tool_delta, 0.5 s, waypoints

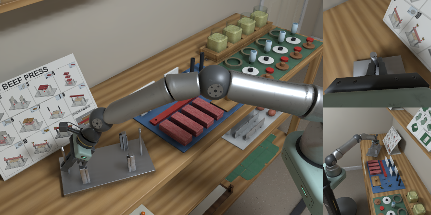R -329 838 722, -62 77 -18, -27 0 96, 8. Base. Camera 892, -1 63 78, 100 1 0

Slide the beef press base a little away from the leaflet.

R483475486500500500492 B500500499
